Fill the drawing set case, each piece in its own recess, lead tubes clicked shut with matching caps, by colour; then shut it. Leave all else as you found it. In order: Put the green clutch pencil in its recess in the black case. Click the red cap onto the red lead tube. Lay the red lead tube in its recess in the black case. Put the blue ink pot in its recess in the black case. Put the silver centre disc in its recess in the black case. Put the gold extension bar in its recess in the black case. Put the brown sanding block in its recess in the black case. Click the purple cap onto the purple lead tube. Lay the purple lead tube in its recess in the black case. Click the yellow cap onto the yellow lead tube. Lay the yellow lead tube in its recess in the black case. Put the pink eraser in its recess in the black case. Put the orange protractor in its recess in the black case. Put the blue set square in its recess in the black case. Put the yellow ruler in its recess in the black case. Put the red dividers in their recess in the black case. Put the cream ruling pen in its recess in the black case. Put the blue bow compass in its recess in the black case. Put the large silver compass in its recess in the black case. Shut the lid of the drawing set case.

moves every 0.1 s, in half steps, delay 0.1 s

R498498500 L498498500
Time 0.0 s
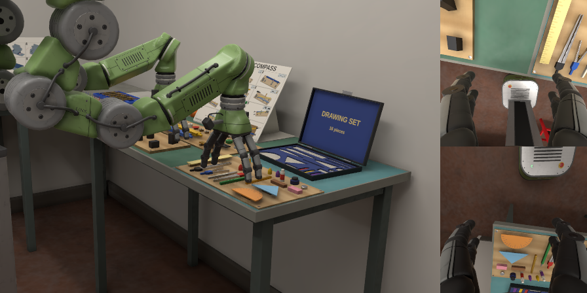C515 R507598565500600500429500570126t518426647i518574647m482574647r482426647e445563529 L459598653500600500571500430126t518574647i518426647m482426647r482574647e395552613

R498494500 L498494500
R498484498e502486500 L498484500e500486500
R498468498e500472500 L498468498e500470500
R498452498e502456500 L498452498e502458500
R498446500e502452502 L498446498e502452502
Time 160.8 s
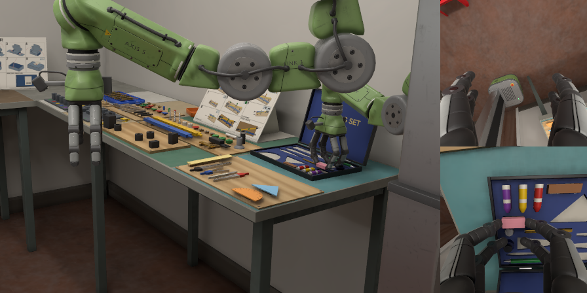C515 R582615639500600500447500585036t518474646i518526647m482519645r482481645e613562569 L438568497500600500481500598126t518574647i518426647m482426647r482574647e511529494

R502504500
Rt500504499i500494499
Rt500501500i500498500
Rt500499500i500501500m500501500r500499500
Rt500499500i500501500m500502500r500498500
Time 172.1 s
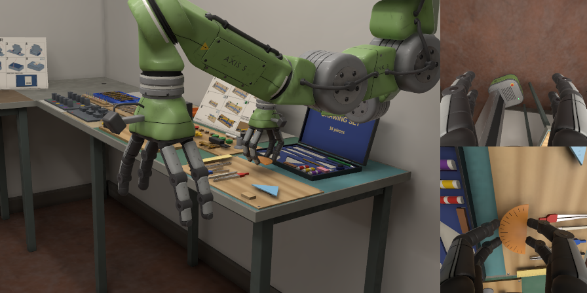C515 R533612640497600496417495445043t518470647i518530647m482529647r482470647e593559589 L480568434500600500432500573126t518574647i518426647m482426647r482574647e543529470

R527500618
R523500604500502502500
R521502590
R517502574502502502500
R512504558
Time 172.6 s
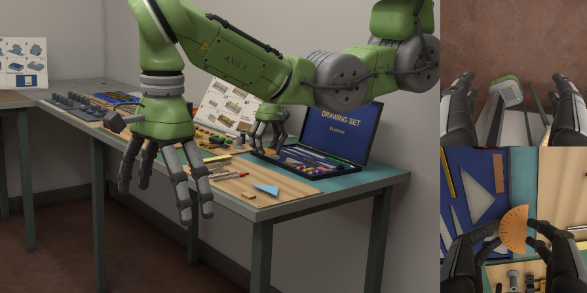C515 R539613667495600496416493446043t518470647i518530647m482529647r482470647e587554606 L480567434500600500432500573126t518574647i518426647m482426647r482574647e543529470

R508508536
R504508520
R504506506500500500500
R502500502
hold
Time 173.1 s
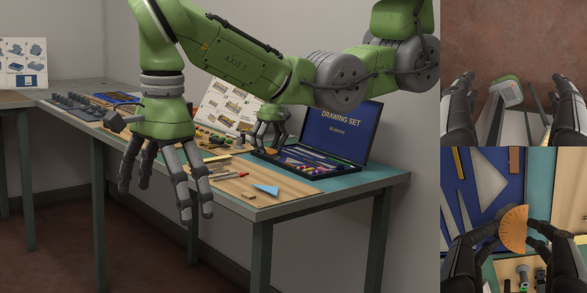C515 R540615674494600496416493447043t518470647i518530647m482529647r482470647e586551612 L480567434500600500432500573126t518574647i518426647m482426647r482574647e543529470

hold
R508500504
R514502508500498500500
R516504510500496500500
R512502508
R508502504
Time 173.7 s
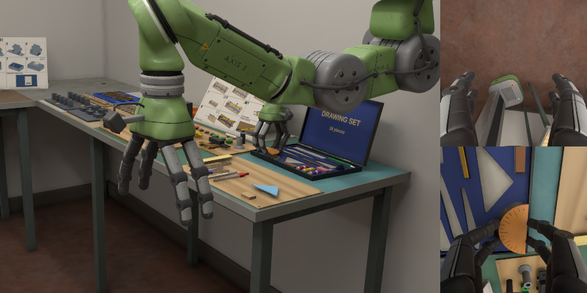C515 R542615676494600496416493446043t518470647i518530647m482529647r482470647e587551613 L480567434500600500432500573126t518574647i518426647m482426647r482574647e543529470

R504502500
R502502498
R502502498t500504499i500495499m500495499r500505499
Rt500501500i500498500m500498500r500502500
Rt500499500i500501500m500501500r500499500
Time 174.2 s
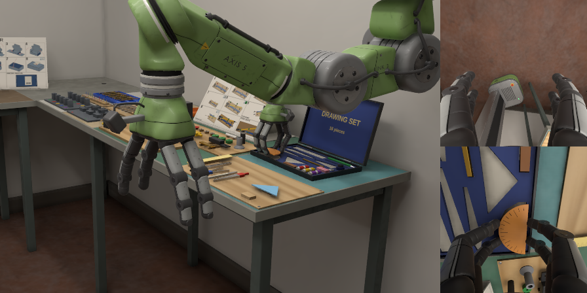C515 R543616676494600496417493445043t518470647i518530647m482529647r482470647e587551613 L480567434500600500432500573126t518574647i518426647m482426647r482574647e543529470

Rt500498500i500501500m500501500r500499500
Rt500498500i500502500m500502500r500498500
Rt500498500i500503500m500503500r500497500
Rt500498500
Ri500501500
hold
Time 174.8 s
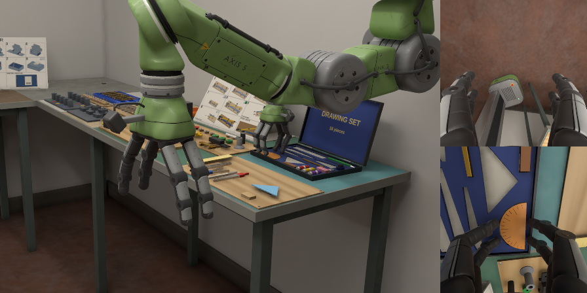C515 R543616676494600496417493445050t518467647i518533647m482532647r482467647e587551613 L480567434500600500432500573126t518574647i518426647m482426647r482574647e543529470

hold
R502484498
R500468492t500503500i500497500m500497500r500503500
R498462464m500496499r500504499
R495466432502498498500t500506499i500492499m500492499r500508499
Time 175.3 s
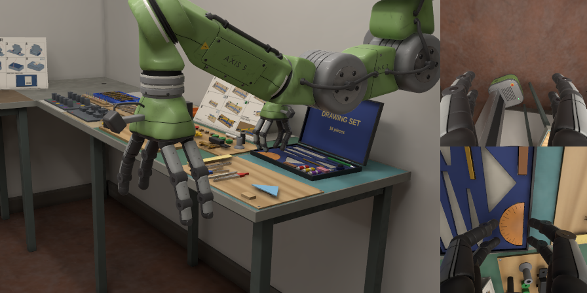C515 R543612675494600496416493445048t518468647i518532647m482532647r482467647e587551612 L480567434500600500432500573126t518574647i518426647m482426647r482574647e543529470

R491480402t500501500i500499500m500499500r500501500
R489490384t500504499i500494499m500495499r500505499
R489500374500498498500t500500501i500501500m500502500r500499500
R489502372500498496500
R489504372500498496500r500498501
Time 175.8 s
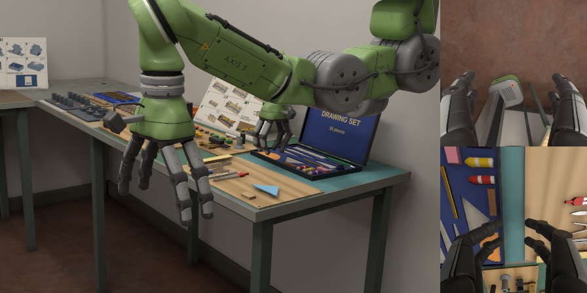C515 R540608649496600498417496444039t518472647i518527646m482527646r482472646e593558595 L480568434500600500432500573126t518574647i518426647m482426647r482574647e543529470

R489502374500498498500t500499500
R489502374500498498500
R489502374500498498500
R489502376498498498500
R491502384498498498500
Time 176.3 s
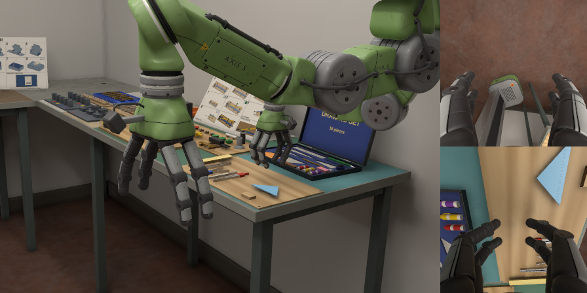C515 R537609617498600500418499443042t518471647i518529646m482529646r482470647e602561579 L480568434500600500432500573126t518574647i518426647m482426647r482574647e543529470

R491502398500498498500
R493504410
R493508428
R498510444
R500514466
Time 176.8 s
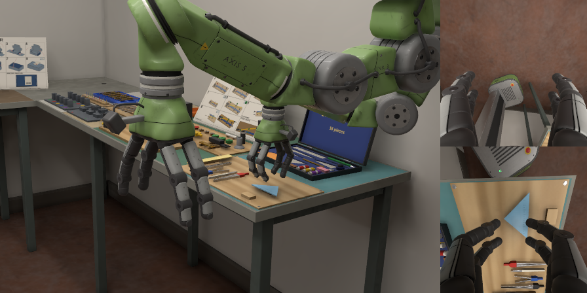C515 R534610594500600501419500442042t518470647i518529646m482529646r482470647e608562575 L480568434500600500432500573126t518574647i518426647m482426647r482574647e543529470

R500514484
R500510496
hold
R502500500
hold
hold
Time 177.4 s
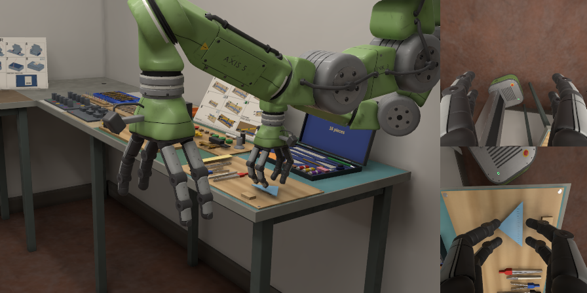C515 R534612590500600500419500442042t518470647i518529646m482529646r482470647e608563574 L480568434500600500432500573126t518574647i518426647m482426647r482574647e543529470

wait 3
R502508502
R502518500
R502522500500500498500
R502520500
R504516500
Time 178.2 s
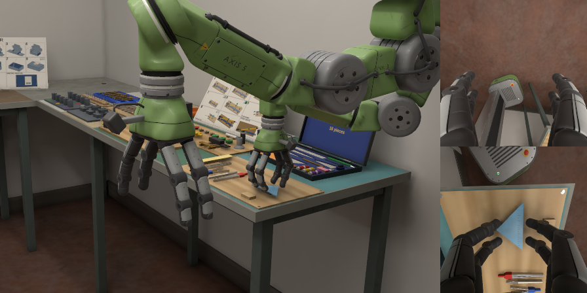C515 R534615590500600500419500442042t518470647i518529646m482529646r482470647e609564574 L480568434500600500432500573126t518574647i518426647m482426647r482574647e543529470

R504510502
hold
hold
Rt500504500i500498501m500498501r500503500
R502500500t500506500i500496501m500496501r500505500
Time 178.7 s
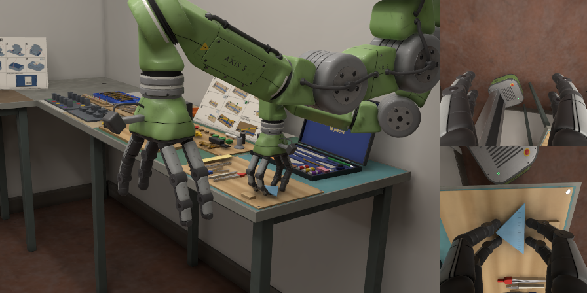C515 R534618590501600500419501442042t518471647i518529646m482529646r482470647e609564574 L480568434500600500432500573126t518574647i518426647m482426647r482574647e543529470

Rt500506500i500495500r500505500
Rt500506500i500494500m500494500r500505500
Rt500503500i500497500m500494500r500505500
Rt500503499i500495499m500495499r500504499
Rt500506497i500492497m500492497r500507497
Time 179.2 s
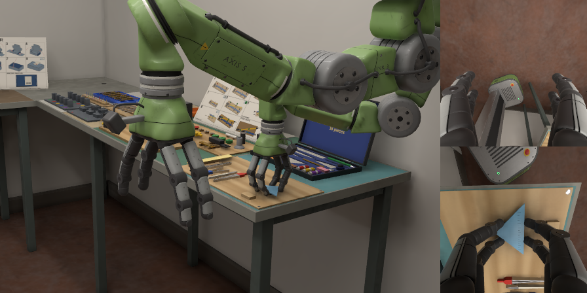C515 R534618590501600500419501442033t518476647i518525647m482525648r482475647e609564574 L480568434500600500432500573126t518574647i518426647m482426647r482574647e543529470

Rt500506498r500507498
hold
Rm500494498
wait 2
R502496500
R502494500
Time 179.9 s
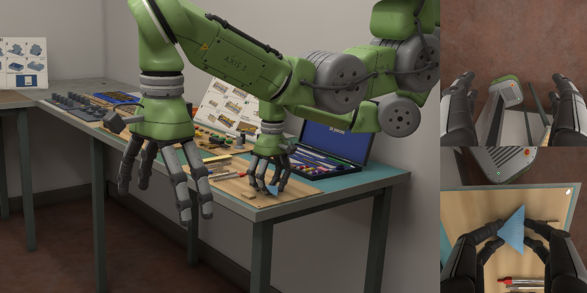C515 R534618590501600500419501442031t519477647i518524646m482524646r482476647e609564574 L480568434500600500432500573126t518574647i518426647m482426647r482574647e543529470

R502488500
R502482502500498500500
R504474510500494500500
R508470520500486500500
R512474534500468500500
